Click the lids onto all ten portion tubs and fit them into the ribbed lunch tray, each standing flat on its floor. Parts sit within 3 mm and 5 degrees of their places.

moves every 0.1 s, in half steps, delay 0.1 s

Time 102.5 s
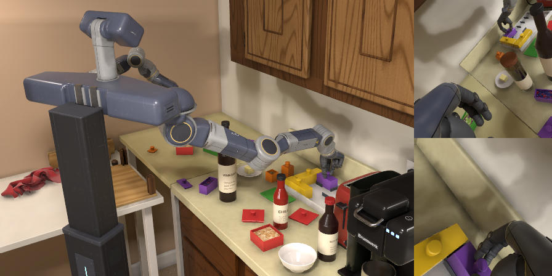C523 R612729681497600502560500580018t515530624i523563625m506563625r490543556l478542551e541670608 L459664713499600500402499480022t515472625i524434626m507435626r490460566l478461560e362642718

R496462499501500498500t500499500i500501500m501502500r500499502l500499502
R488448499m500501500r500499503l500499503
R461440498498496499500t500498501r500498507l501497504e508496461
R433438498497492498500i500499500r500500505l501498505
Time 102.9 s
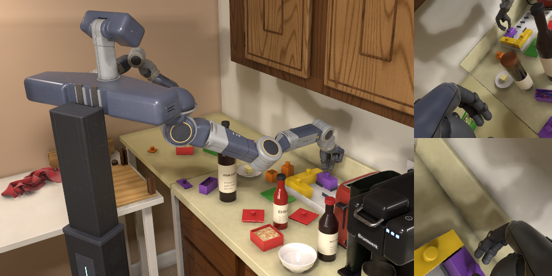C523 R612722682498600502560500580020t515530624i524566626m507565625r490542557l478541552e542670605 L459664713499600500402499480022t515472625i524434625m507435626r490460566l478461560e362642718

R410452498497490498500r500500503l500500503
R400466501498490499500r500500502l500500503
R399474505498488499500r500500502
R400476508497488498500r500500502e490516477
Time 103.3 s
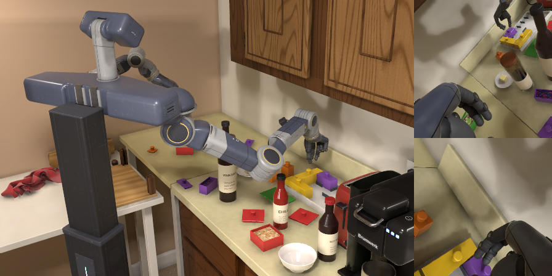C523 R594712682500600500555499584021t515529625i524565626m506565625r490541563l478539557e541674593 L459664713499600500402499480022t515472625i524434626m507435626r490460566l478461560e362642718

R400474511497488498500r500500502l501500502e494508485
R400470513497486498500e497504498
R404462519497484498500r500499501e503496510
R409454525498484496500e510486520
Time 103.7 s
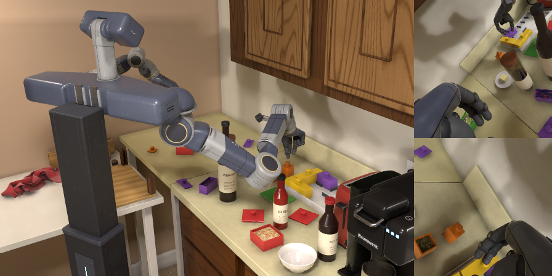C523 R573706684503600499546499589021t515529625i524565626m506565625r490541565l479539559e539677589 L459664713499600500402499480022t515472625i524434626m507435626r490460566l478461560e362642718

R415446530498484496500
R421442530497484495500
R422440528497484495500
R419440525498484496500
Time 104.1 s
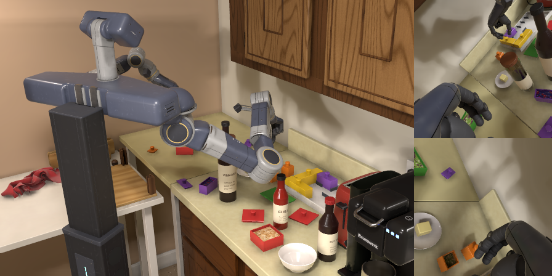C523 R554694690508600498535500594021t515529625i524565626m506565625r490540566l479539560e542673594 L459664713499600500402499480022t515472625i524434626m507435626r490460566l478461560e362642718

R415446517498484496500e511466541
R411452509498484496500e509468537
R405462502498484496500e504476537
R401472496499484494500e500484536
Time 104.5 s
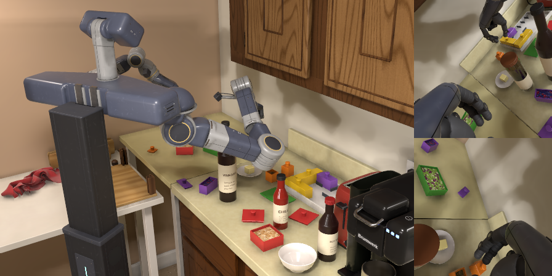C523 R536683694512599497524500597021t515529625i524565626m506565625r490540566l479539560e544666603 L459664713499600500402499480022t515472625i524434626m507435626r490460566l478461560e362642718

R401486491499482494500e496490535
R400496488498482496500e493498535
R401506486498480496500e490502535
R403516488500478497500e488504534
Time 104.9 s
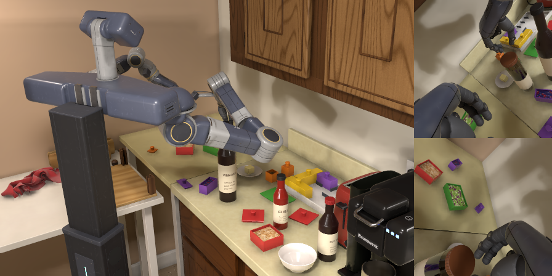C523 R514679693516599498511500599021t515529625i524565626m506565625r490540566l479539560e543664610 L459664713499600500402499480022t515472625i524434626m507435626r490460566l478461560e362642718

R408526491500478497500
R412536495501476496500
R420546498501474496500
R428556502500474497500
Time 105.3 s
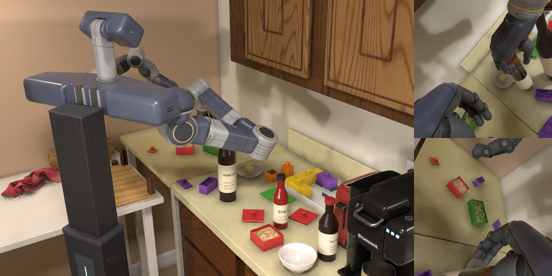C523 R494685691520598502493500600021t515529625i524565626m506565625r490540566l479539560e540666618 L459664713499600500402499480022t515472625i524434625m507435626r490460566l478461560e362642718

R434564507500474497500e482524514
R441568510501472496500
R450574512502472497500
R455580513502474497500
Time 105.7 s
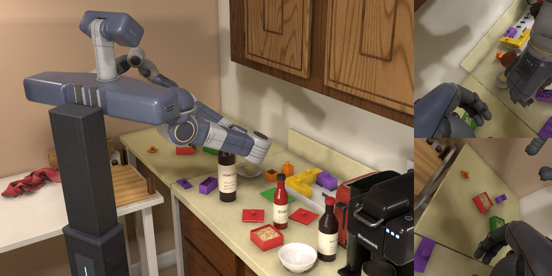C523 R479699693523597506473501596021t515529625i524565626m506565625r490540566l479539560e536671621 L459664713499600500402499480022t515472625i524434625m507435626r490460566l478461560e362642718

R463584512501478498500e485530493
R469586511501480498500e487526490
R478578508503484500500e487526487
R486566505503490500500
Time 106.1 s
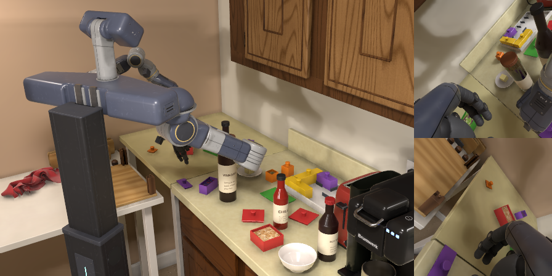C523 R470717697523597510456501590021t515529625i524565626m506565625r490540566l479539560e532678620 L459664713499600500402499480022t515472625i524434625m507435626r490460566l478461560e362642718

R494550501
R498532499500498500500
R501516498
R501504498
